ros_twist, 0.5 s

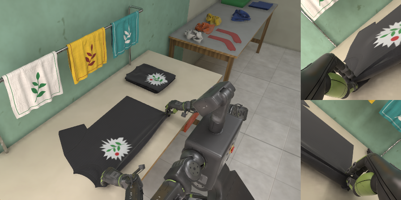R 407 -302 834, 37 0 -93, 93 2 37, 0, tips 16 49 121, 24 60 127, 3 56 126, -13 51 122, -29 53 110. L 398 311 834, 38 0 -92, -92 -1 -38, 2, tips 15 -37 125, 19 -54 126, 4 -53 125, -13 -51 122, -28 -52 110. Base. Camera -155 824 1968, 41 -65 -63, -83 -56 3

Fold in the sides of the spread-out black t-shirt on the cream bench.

right_twist: {linear: {x: -0.001, y: 0.000, z: 0.002}, angular: {x: 0.00, y: 0.00, z: 0.00}}
right_gripper: {position: 0.043}
right_thumb: {thumb_x: -0.004, thumb_y: -0.069, thumb_z: 0.014}
right_index: {index_x: 0.001, index_y: 0.050, index_z: 0.005}
right_middle: {middle_x: 0.000, middle_y: 0.039, middle_z: 0.003}
right_ring: {ring_x: 0.001, ring_y: 0.034, ring_z: -0.003}
right_little: {little_x: 0.004, little_y: 0.036, little_z: -0.002}
left_twist: {linear: {x: 0.000, y: 0.000, z: 0.000}, angular: {x: 0.00, y: 0.00, z: 0.00}}
left_gripper: {position: 0.044}
left_thumb: {thumb_x: -0.004, thumb_y: 0.072, thumb_z: 0.017}
left_index: {index_x: 0.002, index_y: -0.057, index_z: 0.006}
left_middle: {middle_x: 0.000, middle_y: -0.043, middle_z: 0.003}
left_ring: {ring_x: 0.001, ring_y: -0.039, ring_z: -0.003}
left_little: {little_x: 0.004, little_y: -0.035, little_z: -0.004}
cmd_vel: {linear: {x: 0.000, y: 0.000}, angular: {z: 0.000}}
